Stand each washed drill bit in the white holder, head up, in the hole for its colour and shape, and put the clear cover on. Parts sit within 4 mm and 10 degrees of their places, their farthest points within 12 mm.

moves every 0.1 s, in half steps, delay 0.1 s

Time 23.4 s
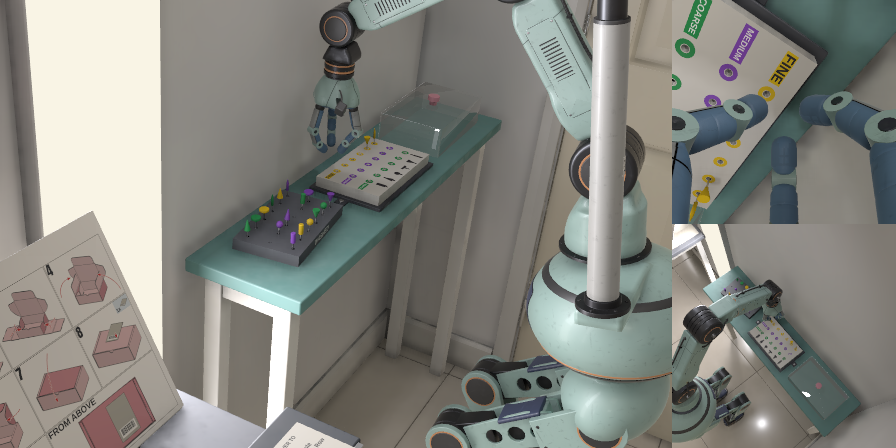C529 R514694680500600501410500543024t500479647i517510646m482510646e585591648

R447506413498496499500
R447506413500496500500
R447506411499496502500
R447506411498496501500
R449506414498496499500
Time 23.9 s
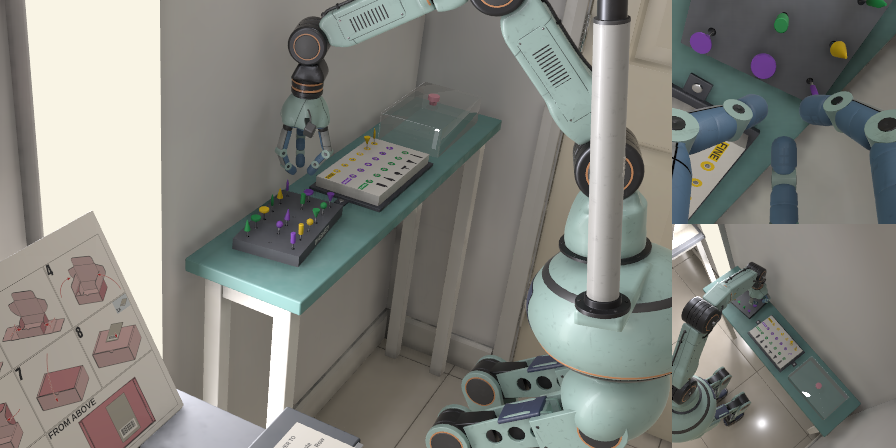C529 R498695654500600501408499539025t500479647i517510646m482510646e576595641

R451504419500496500500
R454504424499496502500
R463504441499496502500
R475502459
R487502480498498499500
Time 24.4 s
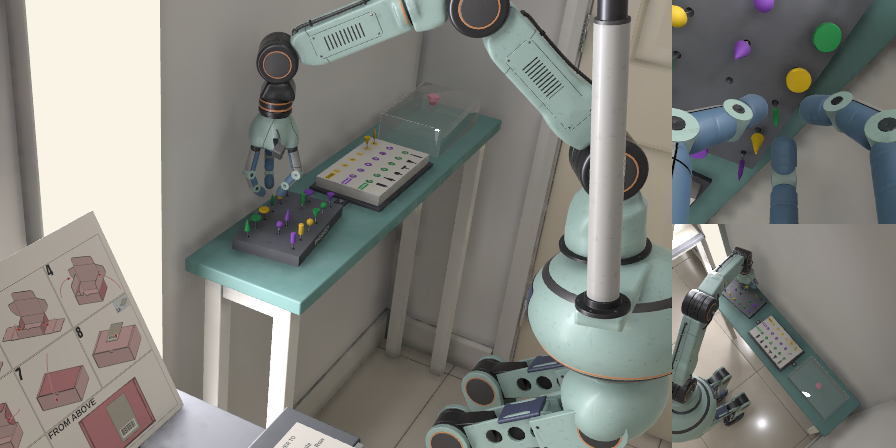C529 R485697632500600501407499536025t500479647i517510646m482510646e567603633

hold
R500500500
hold
hold
hold
R501514502
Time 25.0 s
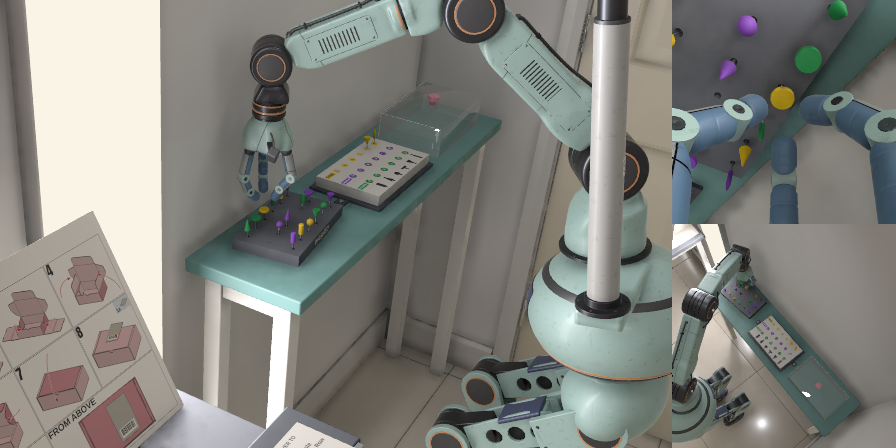C529 R484697630500600500406500535025t500479647i517510646m482510646e565604631

R501530502
R500536500
R500534500
R500522500
R500510500
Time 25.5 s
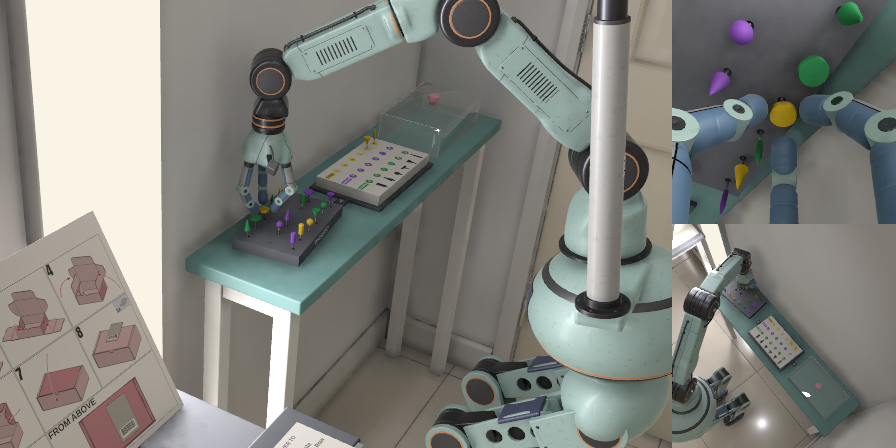C529 R484703630500600500406500535025t500479647i517510646m482510646e564606632

R500504500
hold
Rt500505500i497498500m504498500
hold
Rt500505500i497498500
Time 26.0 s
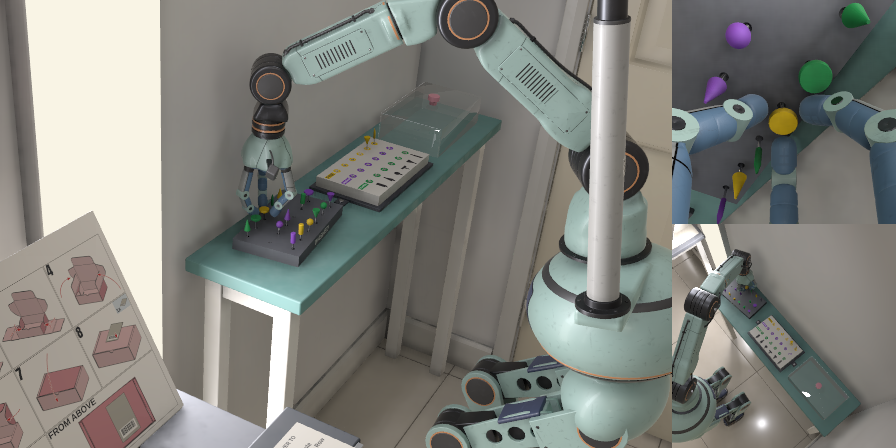C529 R484705630500600500406500535024t500480647i517510646m482510646e563607632

Rt500505500i496498500m504498500
Rt500500499i496498500m504498500
Rt500501500i499499500m501499500
Rt500505497i496497497m504497497
Ri495497497m505497497
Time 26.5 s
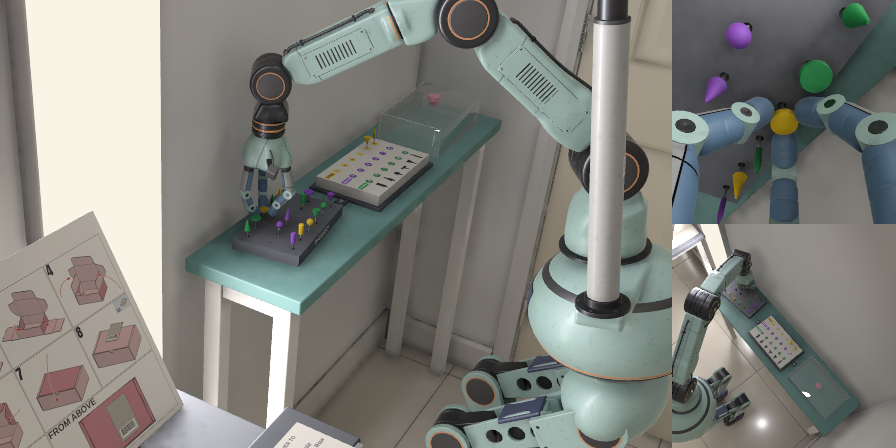C529 R484705630500600500406500535016t500484647i514508647m486508647e563607632

R500498500t500506498m506497497
R500486500i495497498
R500472500i495496498
R501448502
R506430508
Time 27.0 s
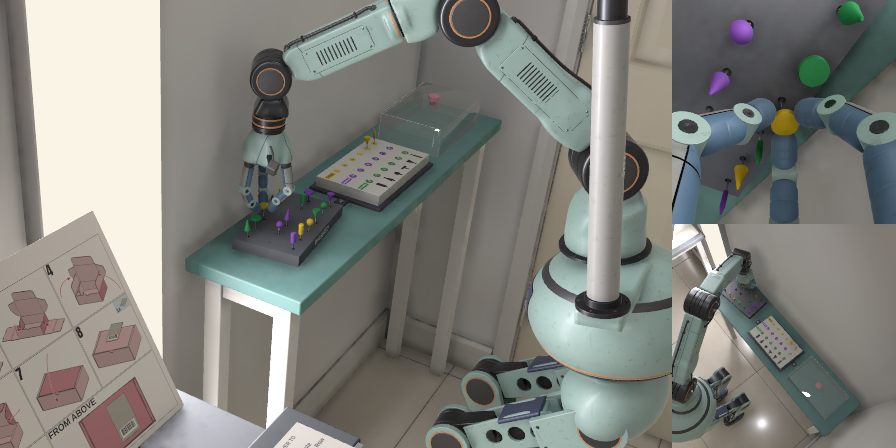C529 R484702630500600500406500535015t500485647i514508646m487508646e564606632

R523436534500502500500
R541454564500504500500
R552476584500506500500
R554492591
R556500592500504500500
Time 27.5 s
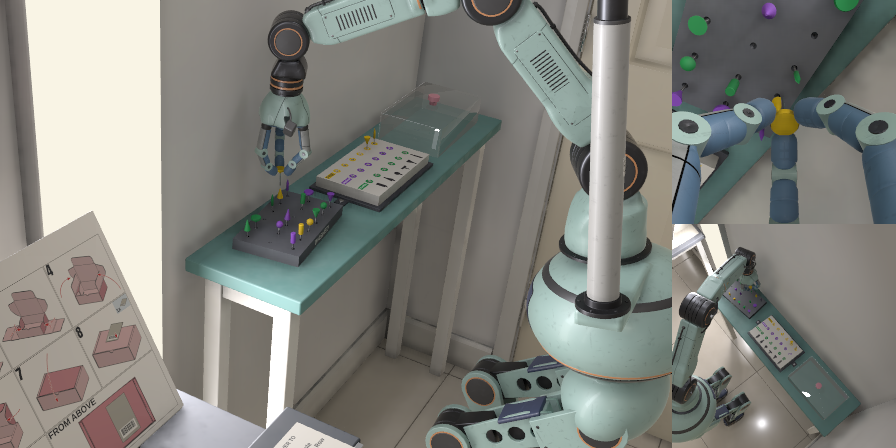C529 R492688642499600500407499537015t500485647i514508647m487508646e574596636

R556500592501504498500
R555500589502504499500
R554500591502504501500
R556500592500504500500
R556498592501504498500
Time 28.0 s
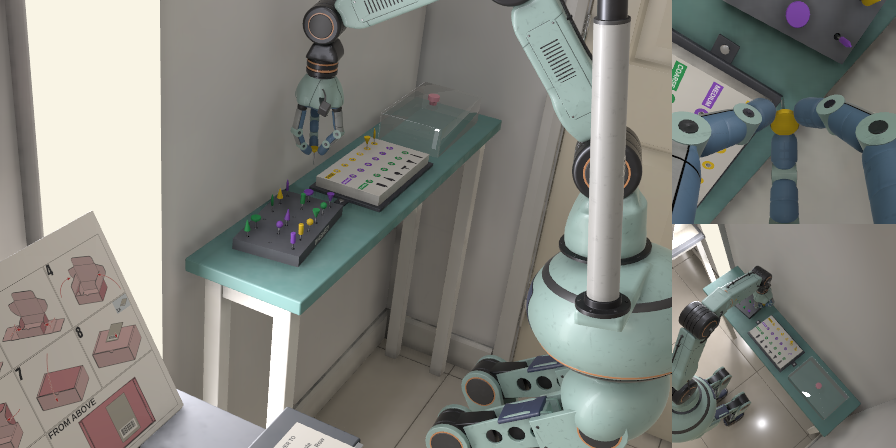C529 R507688668499600500409499541015t500485647i514508647m487508646e584590645

R555500589501504498500
R555500589502504501500
R555500589502506501500
R555504589
R547518579501504498500
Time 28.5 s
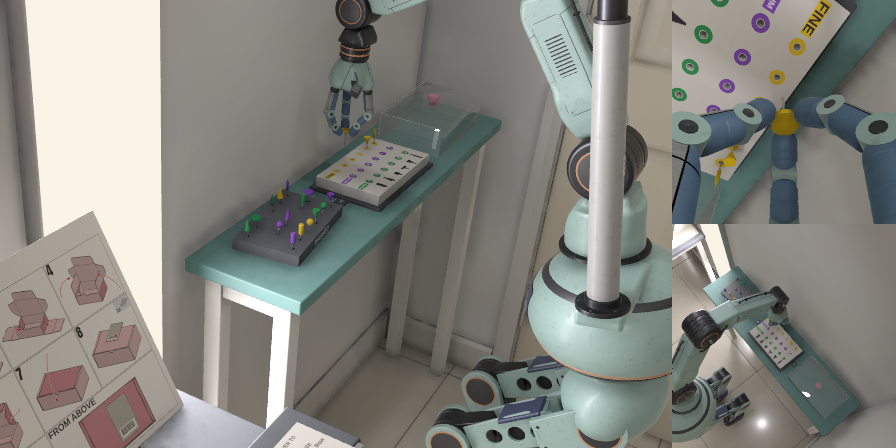C529 R521688690499600500410499544015t500485647i514508647m487508646e591588652

R536532561501504498500
R519536533
R507534511
R500520500
hold
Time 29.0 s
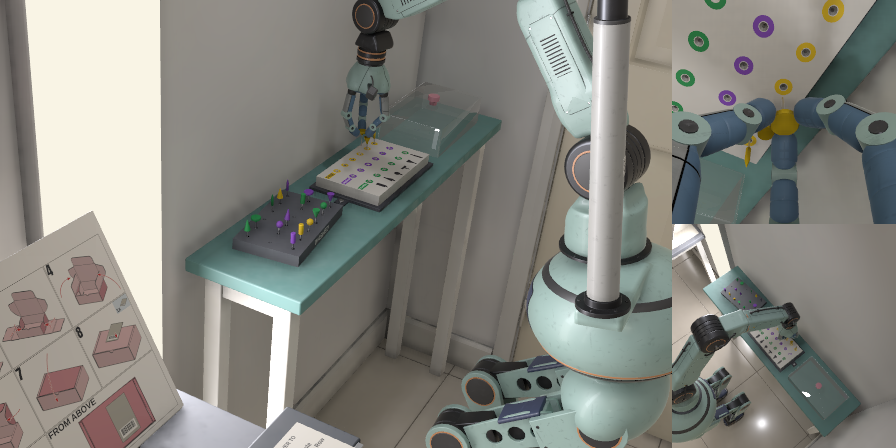C529 R531695706500600500411500546015t500485647i514508647m487508646e590591658

R500500500
hold
R500502500
R498510499
R498518499
R500522500
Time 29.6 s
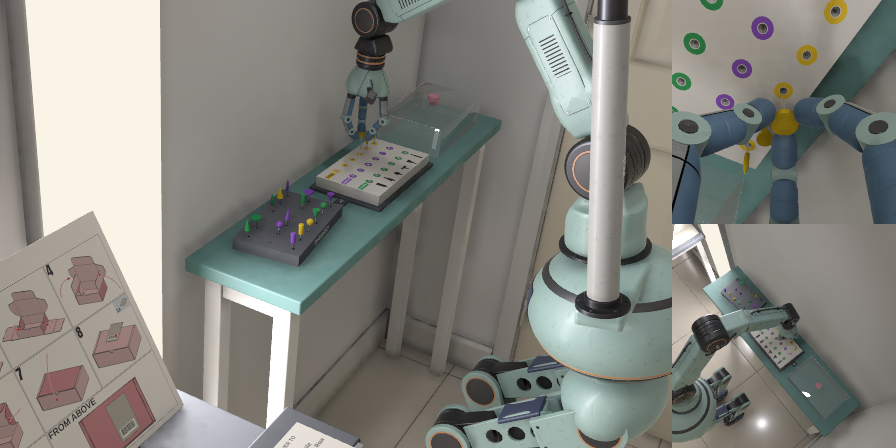C529 R531697706500600500411500546015t500485647i514508647m487508646e590591658

R500522500
R499520502
R499516502t500504498i496496497m504498498
R500508500t500501499i499499499m501499499
Rt500499500i501501500m499501500
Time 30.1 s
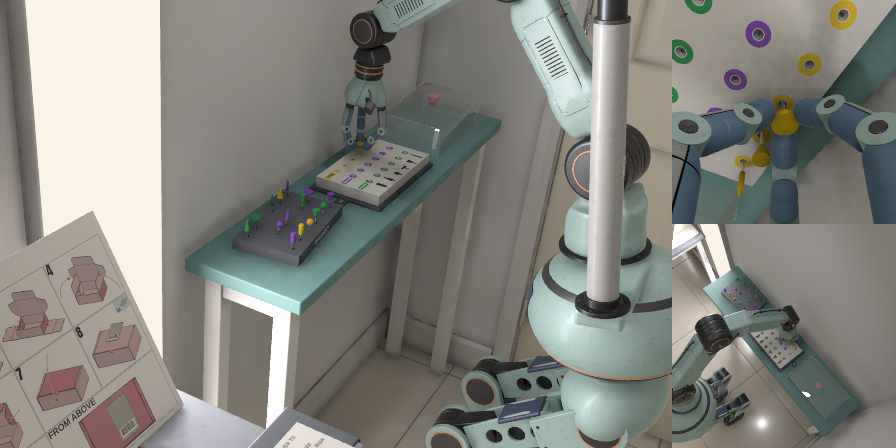C529 R531703706500600500411500546015t500485647i514508647m487508646e588593660

Rt500497500i503502500m497502500
Rt500496500i503502500m497502500
Rt500497500
Rt500498500m499500500
hold
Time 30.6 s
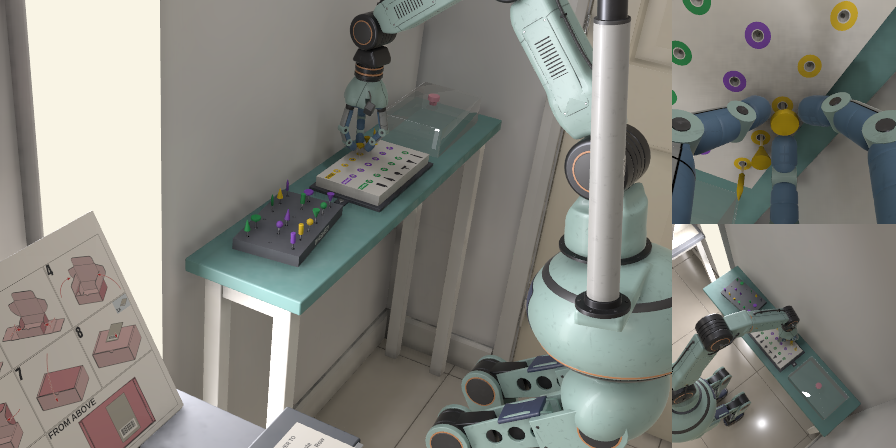C529 R531703706500600500411500546021t500482647i516510646m484510646e588593660

hold
R500488500
R501474498t500501500i500499500
R497456489t500505498i495497498m505497498
R493446475t500501500i500499500m501500500
R483462445500498500500t500503499i496498499m504498499
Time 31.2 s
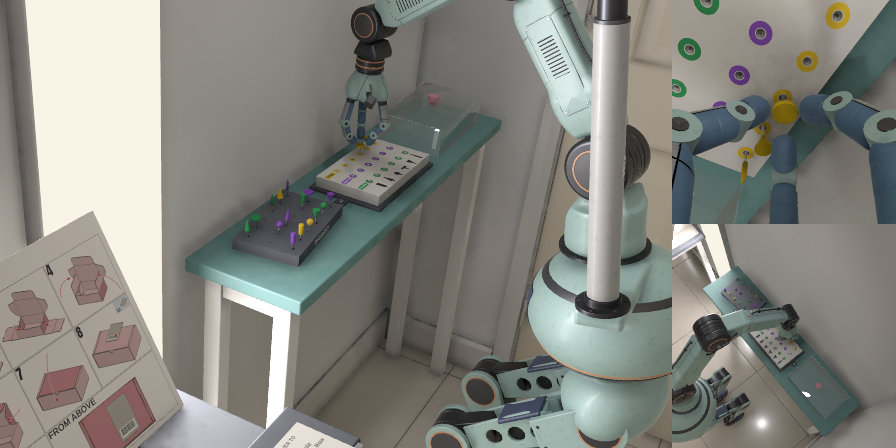C529 R531699706500600500411500546023t500481647i517510646m483510646e590591658

R473486415t500498501i501501501m498501501
R470500399500496500500t500499501i500500501m499500501
R470504399
R470506399498496499500
R471508400498496499500
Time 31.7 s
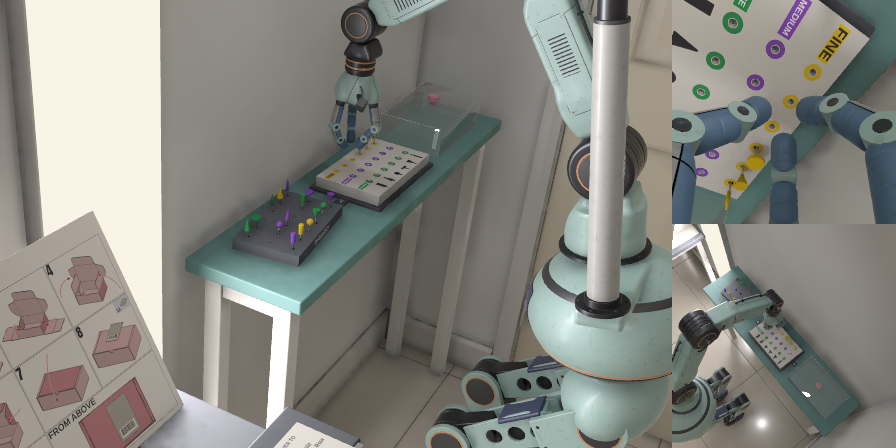C529 R525693686500600501410499544019t500482647i515509647m485509646e591587648

R471506402500496500500
R470506399498496499500
R469506401498494499500
R469506401
R470506399498496501500
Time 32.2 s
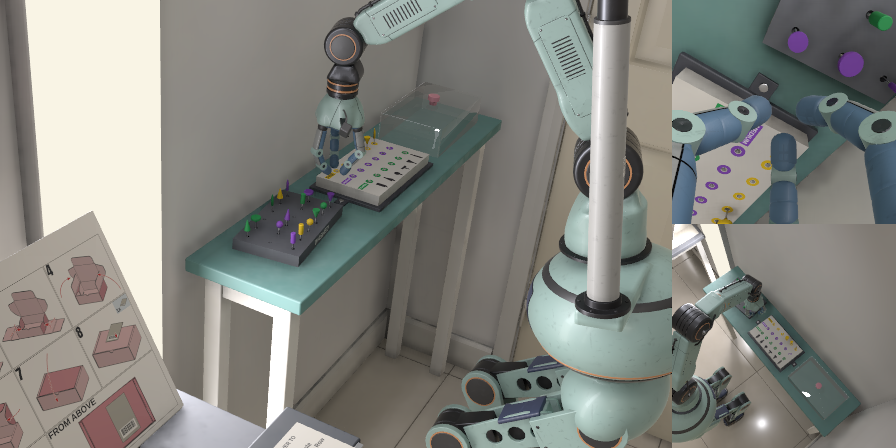C529 R515695655500600501408500540020t500482647i515509647m484509647e588587640

R471506400498496501500
R472506406499496502500
R474506413500496500500
R479504431498494499500
R485502452
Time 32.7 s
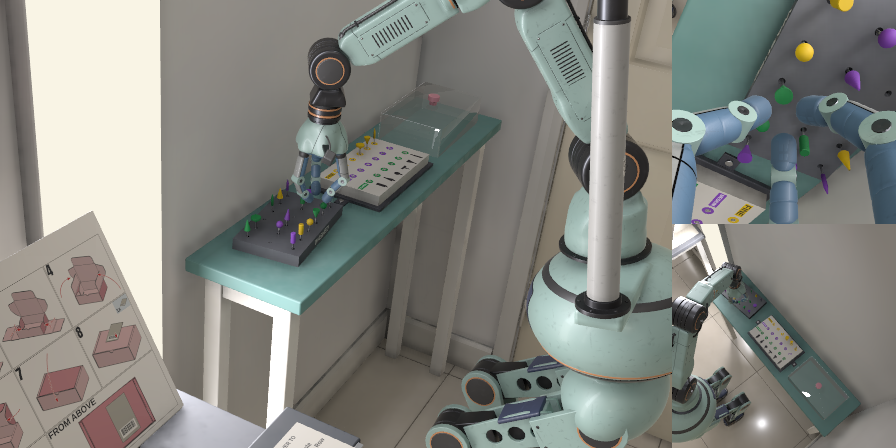C529 R507696629500600501407499537020t500482647i515509647m484509647e582589632

R493502475
hold
R500500500
hold
R500502500
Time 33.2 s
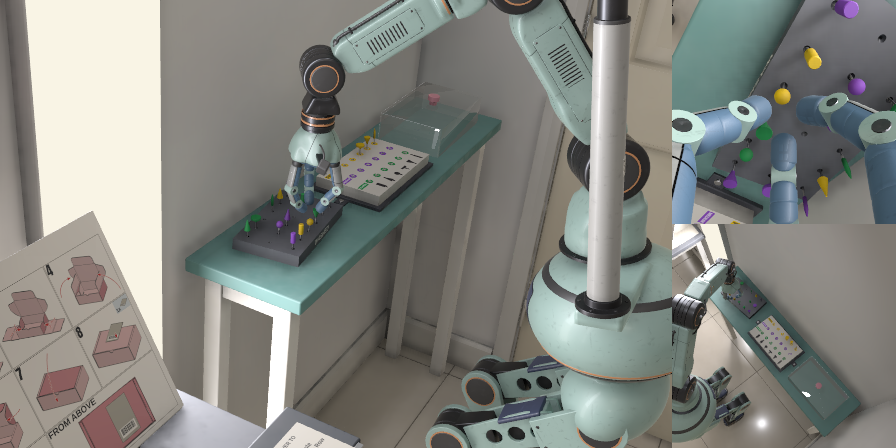C529 R505697622500600500406500535020t500482647i515509647m484509647e580590630

R500516500
R500530500
R498534499
R498532499
R500522500
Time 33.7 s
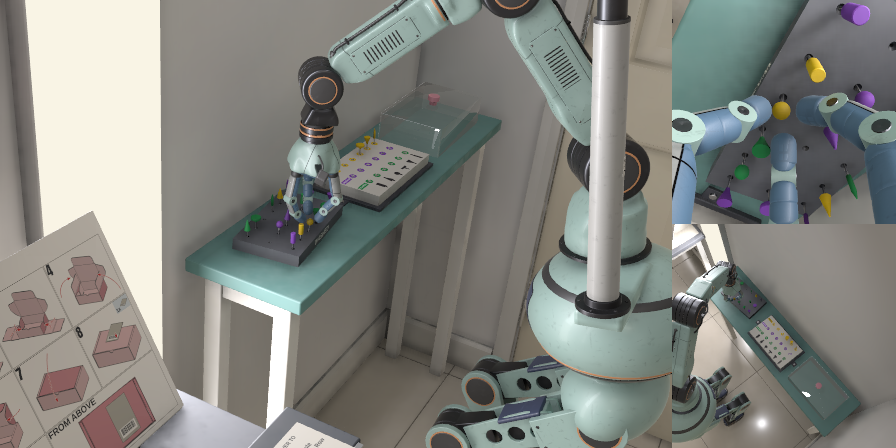C529 R505703622500600500406500535020t500482647i515509647m484509647e578592630

R502512501
hold
R500500500
Rt500506500i495497500m505498500
hold
Rt500506500i495497500m505497500
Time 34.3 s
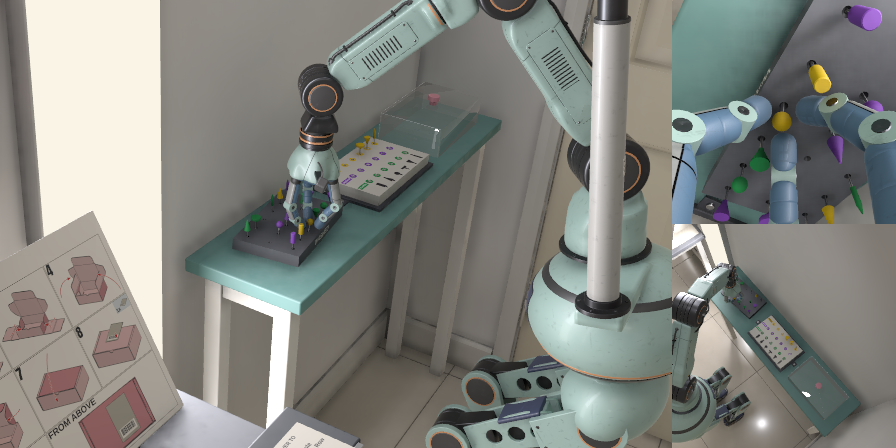C529 R505705622500600500406500535018t500483647i515508647m485509647e577593630

Rt500506500i495497500m505497500
Rt500502499i498499499m502499499
Rt500505497i494496496m506497496
R500500500i493496495m506496495
R500488500m506496496
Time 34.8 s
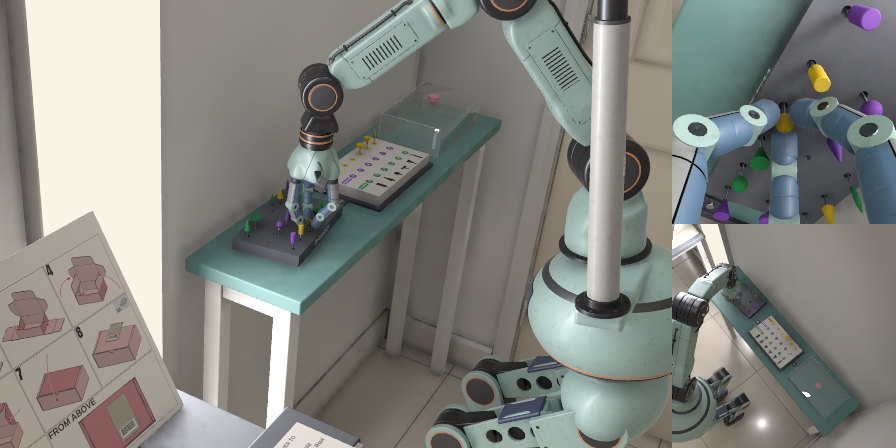C529 R505705622500600500406500535009t500488648i511506648m488507648e577593630

R500470500i494497497m506497497
R501446502
R503432509
R513438541500502500500
R523456578500504500500
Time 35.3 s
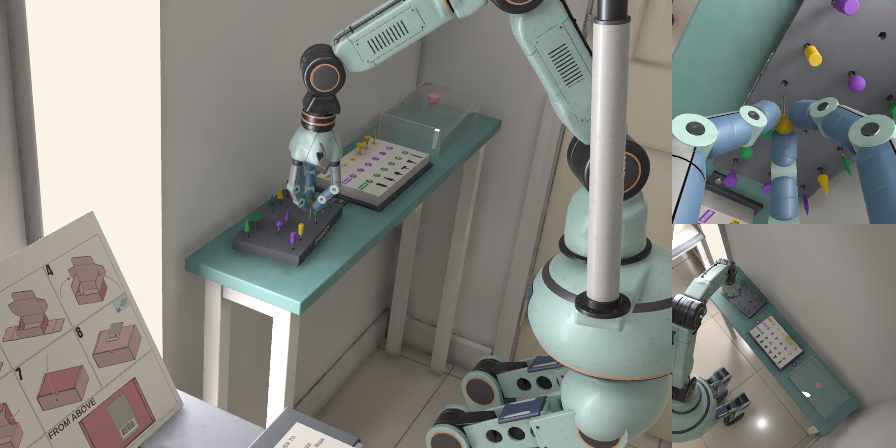C529 R505697622500600500406500535008t500489647i510506647m489506646e582589630

R527476598500506500500
R528492602
R528500602501504498500
R529500605502506499500
R529500607502506501500
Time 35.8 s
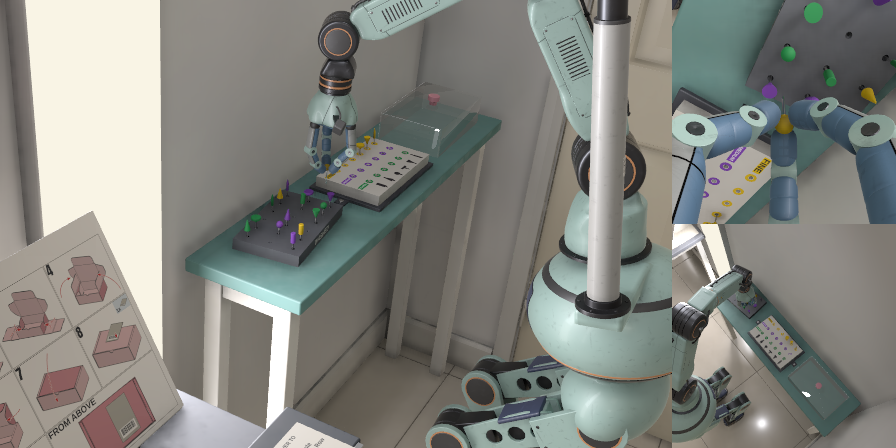C529 R513688648500600500408500539008t500489647i510506647m489506646e589585638

R529500605
R529500605501504498500
R529500605502504499500
R527502604502504501500
R529504600502504501500
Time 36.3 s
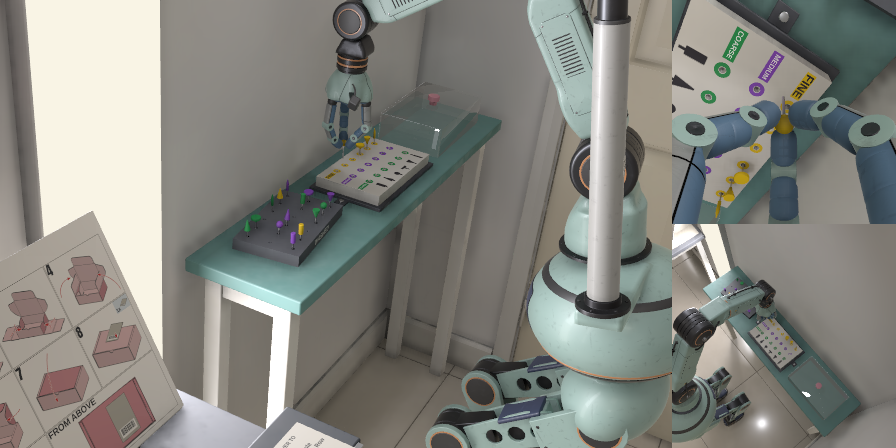C529 R521688677500600500410500543008t500489647i510506647m489506646e592586646

R526516589502506501500
R521530571
R511536541501502498500
R502534513
R498520499i495496497m506498497
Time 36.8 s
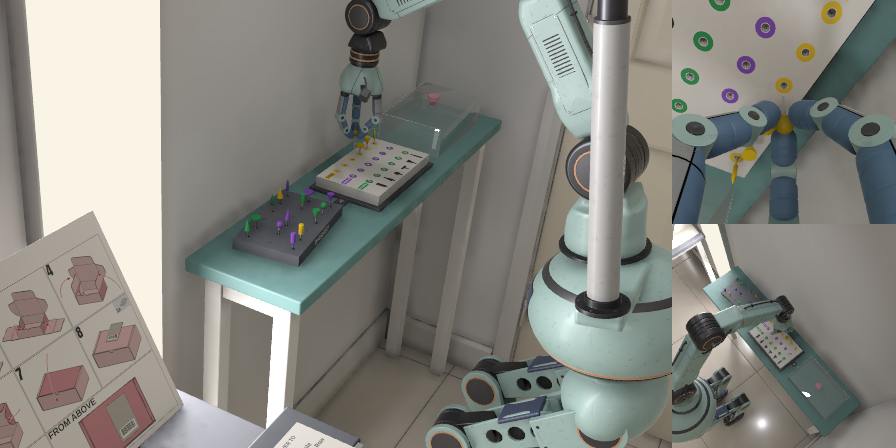C529 R527694699500600500411500546008t500489647i510506647m489506646e590590655

hold
R500500500
hold
R500502500
R498510499
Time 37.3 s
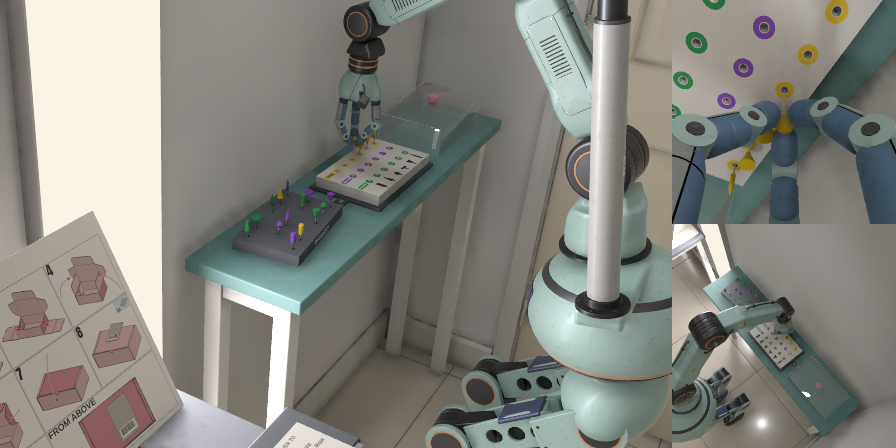C529 R527697699500600500411500546008t500489647i511506647m489507646e589591655

R498518501
R499522502
R500524500
R500522500
R501516498t500503499i495497498m504499499
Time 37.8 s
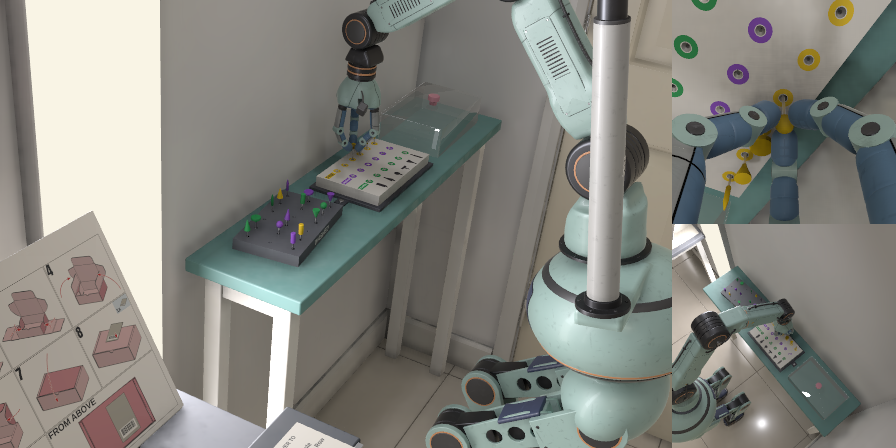C529 R527701699500600500411500546008t500489647i511506647m489507646e587592656

R500508500t500501499i498499499m502500499
R500502500t500499500i501501500m499501500
Rt500497500i503502500m497501500
Rt500496500i504502500m497502500
hold
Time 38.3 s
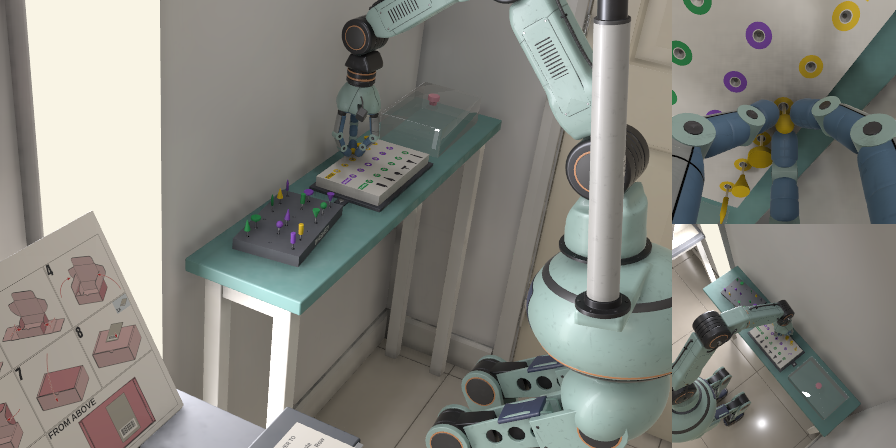C529 R527704699500600500411500546010t500488647i512507647m488507646e586593657

Rt500497500i502501500m499500500
hold
R500498500
R500488500
R498474499t500501499i498499499m501499499
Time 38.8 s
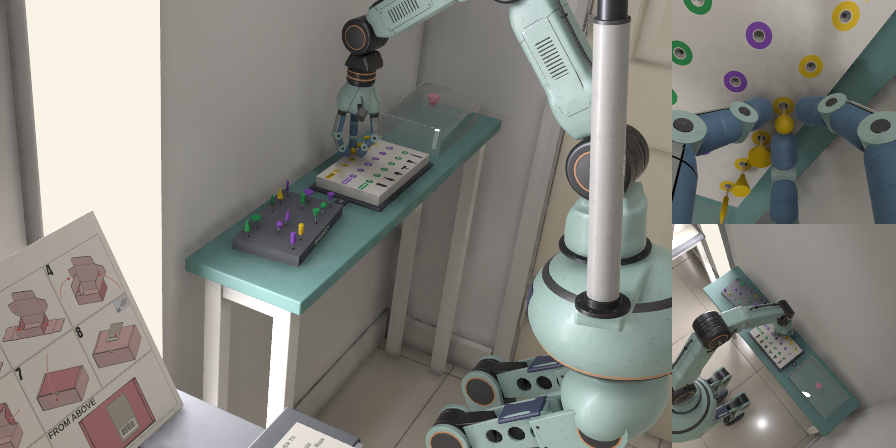C529 R527703699500600500411500546018t500483647i515508647m486508646e586593657

R496456493t500501500i499500500m501500500
R489446480500498500500
R468462453500496500500
R448486428500496500500
R442502416500494500500
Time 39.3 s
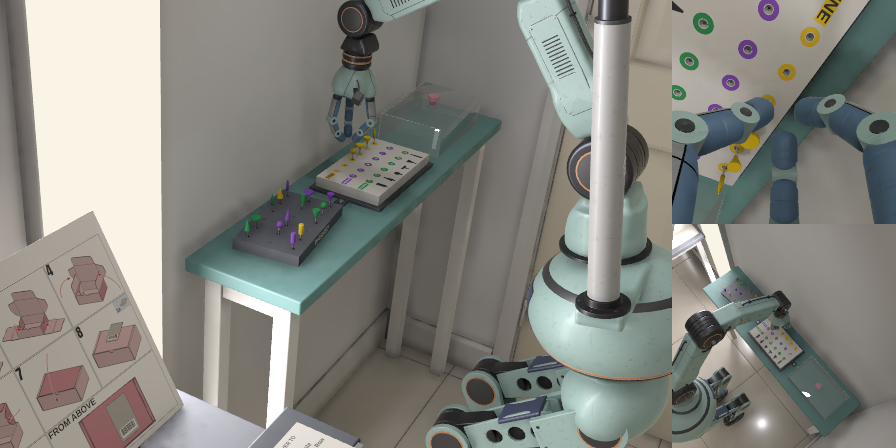C529 R521693691500600500411500545016t500484647i514508647m486508646e589590653

R442508416500494500500
R442508416500496500500
R440508413499496502500
R440508415498494501500
R442508416498494499500
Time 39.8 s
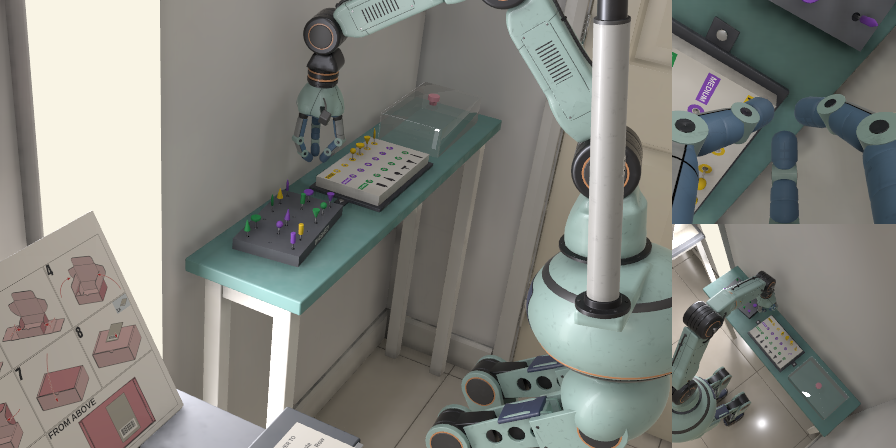C529 R505695667500600501408499540016t500484647i514508647m487508646e581593646

R445508419500494500500
R448508424499494502500
R459506442
R470504460500496500500
R485502479
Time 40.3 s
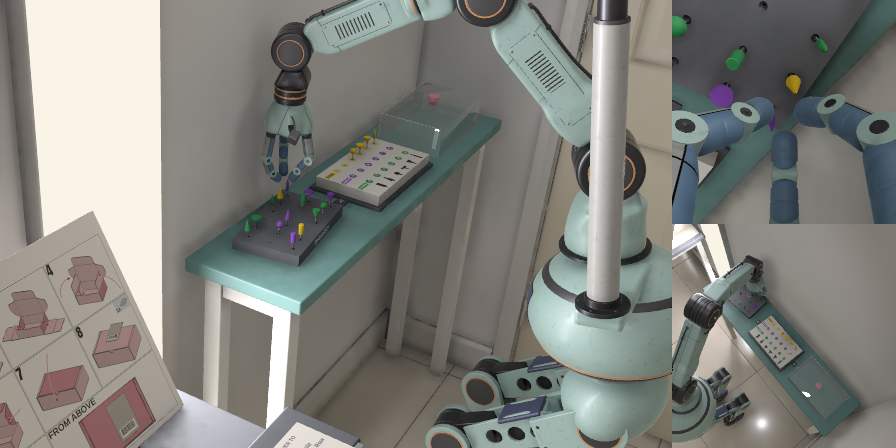C529 R492696649500600501407500536016t500484647i514508647m487508646e572599639

hold
R502500501498500501500
hold
hold
R501514502
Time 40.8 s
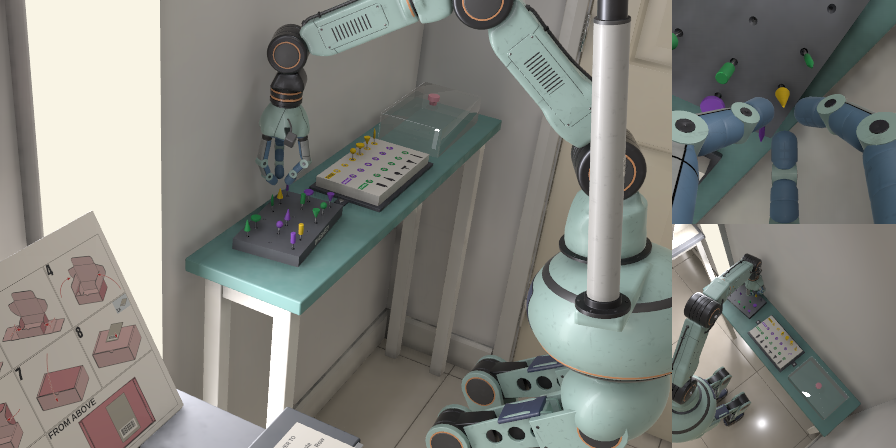C529 R490697646500600500406500535016t500484647i514508647m487508646e570600638

R501528502
R501534502
R500532500
R500522500
R500510500
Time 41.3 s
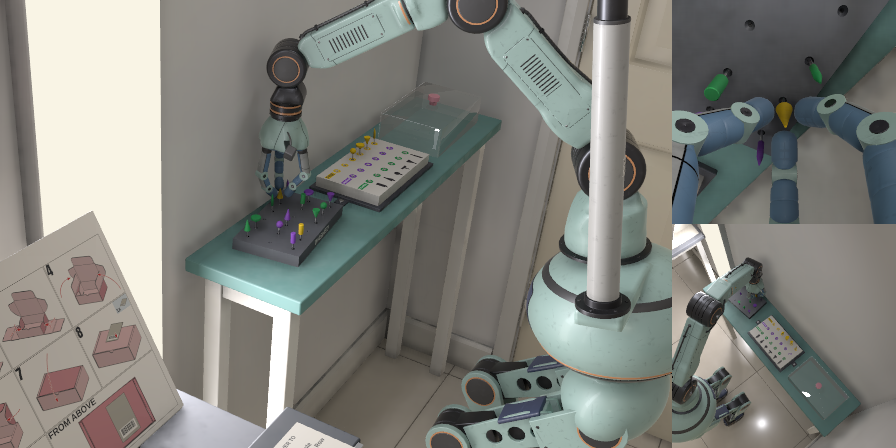C529 R491703647500600500406500535016t500484647i514508647m487508646e568602639

hold
hold
Rt500505500i495497500m504497500
hold
Rt500505500
Rt500505500i495497500m504497500
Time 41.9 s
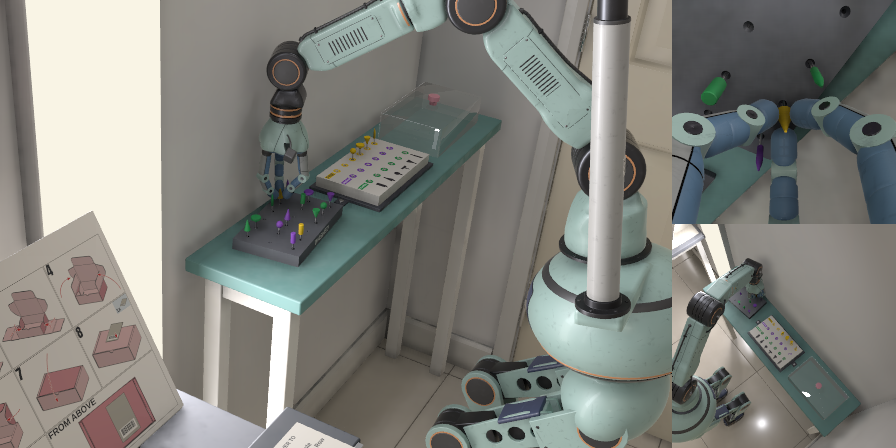C529 R491705647500600500406500535008t500488647i511506647m489506647e568602639

Rt500505500i495497500m504498500
Rt500501500i499499500m502499500
Rt500503498i495497497m504498497
Rt500505497i494496495m506497496
R500496500t500505497
